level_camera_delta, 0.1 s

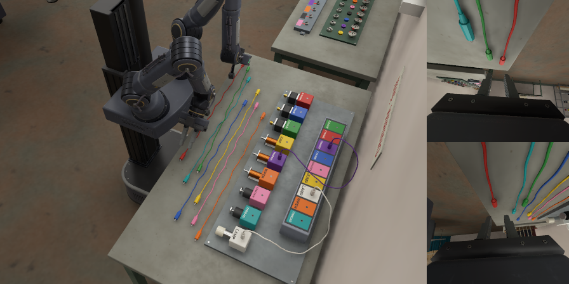R -109 1197 889, -33 66 -67, 89 -2 -45, 28. L 147 1195 1403, 33 66 67, -90 2 43, 28. Base. Camera 1262, 0 80 60, 100 0 0

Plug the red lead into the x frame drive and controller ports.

R492504498498499503500 L492505506503501501500 B500500500
